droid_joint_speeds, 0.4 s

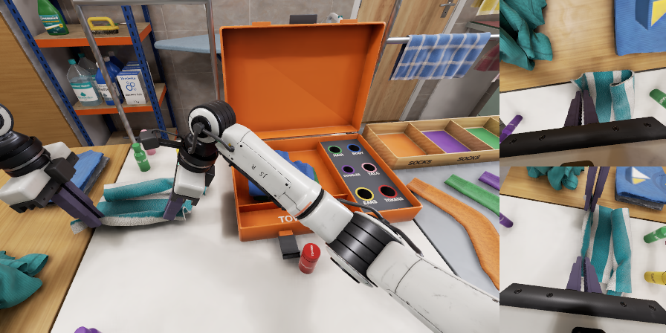R joints 55 -7 -46 75 -127 93 -34, 484 144 843, 1 47 -89, 100 3 2, 7. L joints 54 53 -42 93 80 -102 -58, 479 307 843, -1 -21 -98, 100 2 -1, 6. Torso joints 291. Base. Head -5 42. Camera 153 -7 1267, 74 -7 -67, -9 -100 0

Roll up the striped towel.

[0.14, -0.02, 0.05, -0.10, 0.02, 0.01, -0.05, 0.95, 0.30, -0.08, -0.18, -0.21, 0.08, -0.07, -0.02, 0.97, 0.003, 0.000, 0.000, 0.000, 0.00, 0.00]
